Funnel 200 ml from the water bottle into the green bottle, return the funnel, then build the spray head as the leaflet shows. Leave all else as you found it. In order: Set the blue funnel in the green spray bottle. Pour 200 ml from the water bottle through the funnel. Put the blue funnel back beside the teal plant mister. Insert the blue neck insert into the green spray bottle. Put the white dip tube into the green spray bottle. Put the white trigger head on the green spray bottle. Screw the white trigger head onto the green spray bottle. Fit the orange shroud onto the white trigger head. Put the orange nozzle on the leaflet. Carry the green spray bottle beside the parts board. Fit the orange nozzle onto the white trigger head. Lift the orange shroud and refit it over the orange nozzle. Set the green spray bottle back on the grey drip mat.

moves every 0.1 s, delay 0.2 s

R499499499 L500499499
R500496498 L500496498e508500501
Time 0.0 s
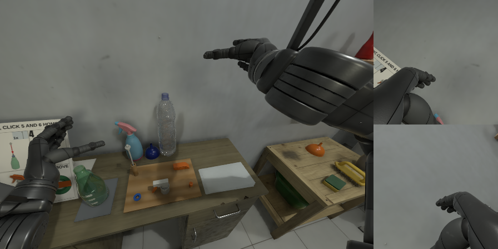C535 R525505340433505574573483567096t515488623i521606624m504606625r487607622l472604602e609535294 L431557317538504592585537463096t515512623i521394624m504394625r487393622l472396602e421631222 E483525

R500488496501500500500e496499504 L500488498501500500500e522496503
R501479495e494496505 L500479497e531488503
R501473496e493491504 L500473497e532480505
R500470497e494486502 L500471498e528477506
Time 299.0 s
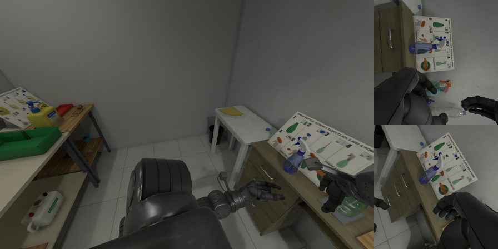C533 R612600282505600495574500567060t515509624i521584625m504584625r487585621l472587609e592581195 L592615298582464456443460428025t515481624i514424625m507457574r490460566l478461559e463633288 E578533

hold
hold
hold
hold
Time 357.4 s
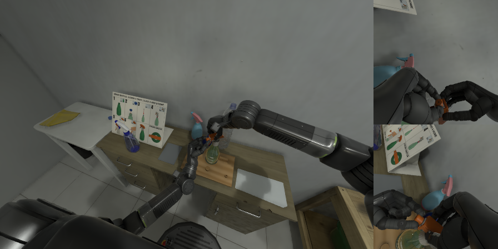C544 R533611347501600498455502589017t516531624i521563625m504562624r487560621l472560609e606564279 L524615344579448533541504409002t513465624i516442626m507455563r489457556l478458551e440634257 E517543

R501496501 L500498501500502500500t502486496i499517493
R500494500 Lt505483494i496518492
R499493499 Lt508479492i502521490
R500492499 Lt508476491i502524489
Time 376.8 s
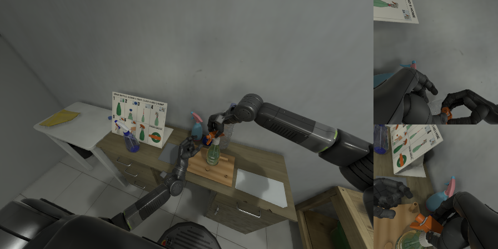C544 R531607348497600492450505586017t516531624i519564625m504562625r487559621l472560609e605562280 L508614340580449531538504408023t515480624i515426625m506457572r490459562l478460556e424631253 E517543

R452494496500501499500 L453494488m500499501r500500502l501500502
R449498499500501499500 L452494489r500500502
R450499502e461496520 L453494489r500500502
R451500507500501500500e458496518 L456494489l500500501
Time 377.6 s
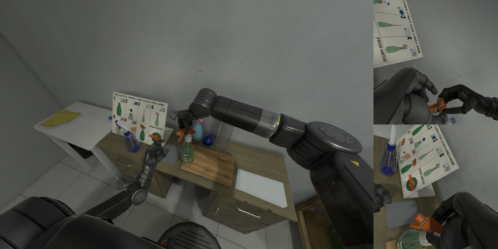C544 R493605351498600492453506588017t516531624i519564625m504562625r487559621l472560609e576560295 L473611331580449531538504408023t515480624i515426625m506456574r490460566l479461559e394613244 E517543

R460502518 L484497496
R465504516501501500500t501536484m500489495 L492498497
R473505514501501500500
R484509509501501500500
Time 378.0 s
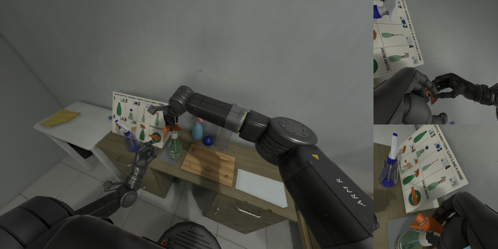C544 R477607358497600491454507589017t515531624i519564625m504562625r487559621l472560609e556560297 L465610330580449531538504408023t515480624i515426625m506456574r490460566l479461560e389608243 E517543

R493512504
hold
R501502500 L501499500
hold
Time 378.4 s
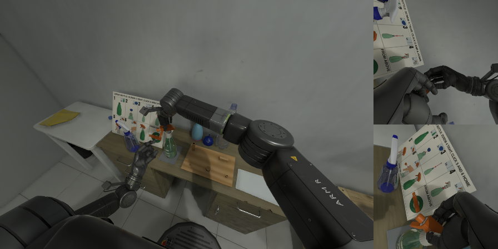C544 R472611361497600492455506589017t515531624i519564625m504562625r487559622l472560609e549562297 L466610329580449530538504408023t515480624i515426625m506456574r490460566l479461560e389608243 E517543

hold
hold
hold
hold
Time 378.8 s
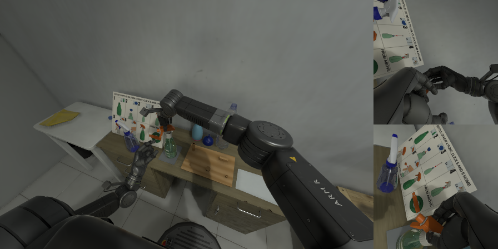C544 R472611361497600492455506589017t515531624i519564625m504562625r487559622l472560609e549562297 L465610330580448530538504408023t515480624i515426625m506456574r490460566l479461560e389608243 E517543

R502497499 L502499499
hold
L502499499
hold
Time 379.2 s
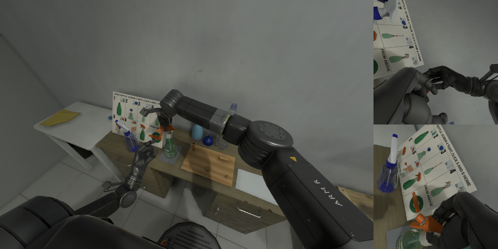C544 R472611361497600492455506589017t515531624i519564625m504562625r487559621l472560609e549562297 L466610330580449530538504408023t515480624i515426625m506456574r490460566l479461560e389608243 E517543

hold
hold
hold
R502499498501500500500
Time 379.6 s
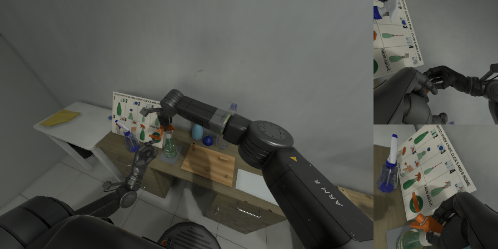C544 R472611361497600492455506589017t515531624i519564625m504562625r487559621l472560609e549562297 L466610329580449530538504408023t515480624i515426625m506456574r490460566l479461560e389608243 E517543

R501500496503500500500
R501501494504500500500
R500501495503500500500
R501501497
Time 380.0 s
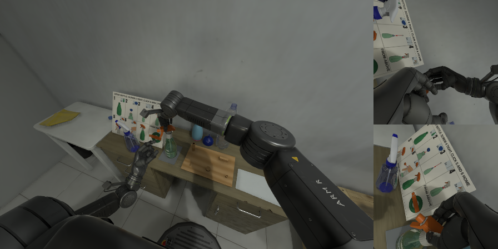C544 R472612360497600495455503589017t515531624i519564625m504562625r487559621l472560609e551563297 L466610329580449530538504408023t515480624i515426625m506456574r490460566l479461560e389608243 E517543

R501501499
R501501499
R501502500
R501498500
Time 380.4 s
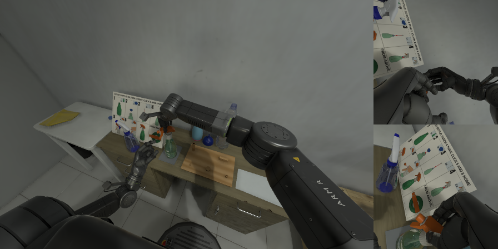C544 R472613360497600497455502589017t515531624i519564625m504562625r487559621l472560609e552563297 L466610330580448530538505408023t515480624i515426625m506456574r490460566l479461560e389608243 E517543

hold
hold
hold
Rt500535483i501479492m501489494r501496499
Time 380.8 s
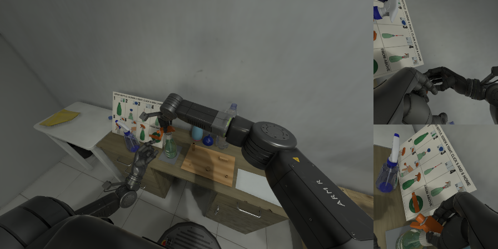C544 R472612360497600496455502589017t515531624i519564625m504562625r487559621l472560609e552563297 L466610330580449530538504408023t515480624i515426625m506456574r490460566l479461560e389608243 E517543

hold
R501499499t499521493i500488496m501493497r501497499
R501500499t500502500i499499500m500499500r500499499
Rt501499500i499501500m500501500r499500499l500501500
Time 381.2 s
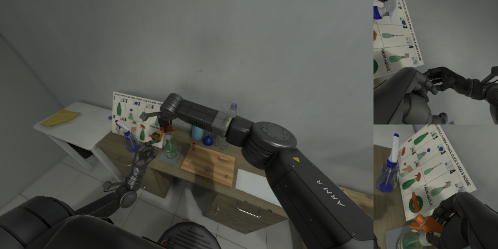C544 R472612360497600496455502589017t515531624i521564625m504562625r488560622l472560609e552563297 L466610330580449530538505408023t515480624i515426625m506456574r490460566l479461560e389608243 E517543

Rt501499500i499502500r499501500l500502500
Rt500499499i499503500m500502500r500502500l500503500
Rt500499499i499503500m500503500r500503500l500503500
Rt500492499i500508500m500508500r500510500l500510500
